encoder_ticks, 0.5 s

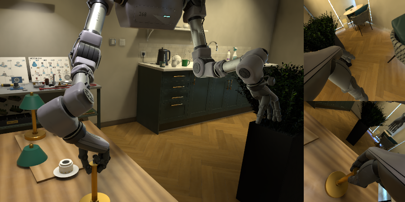R joints 28 20 50 51 -97 -117, 457 -368 903, 1 0 -100, -22 97 0, 12, tips 16 32 125, 22 60 125, 5 60 126, -11 40 66, -27 37 60. L joints 19 2 92 146 101 -91, 535 281 1017, 19 -4 -98, 8 -100 5, 96, tips 15 12 123, 26 -105 124, 5 -106 125, -16 -106 122, -40 -102 103. Torso joints 660. Base. Camera 1093 -501 1303, -86 43 -27, 43 90 5
2372,2275,2614,2628,948,717,12,16,32,125,22,60,125,5,60,126,-11,40,66,-27,37,60,2261,2068,3090,3713,3196,1010,96,15,12,123,26,-105,124,5,-106,125,-16,-106,122,-40,-102,103,660,0,0,2048

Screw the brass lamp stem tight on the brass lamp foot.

2228,2319,2811,2731,1117,1046,0,17,51,119,21,52,123,5,50,122,-11,40,63,-27,37,57,2261,2070,3090,3715,3197,1009,96,15,12,123,26,-105,124,5,-106,125,-16,-106,122,-40,-102,103,660,0,0,2048
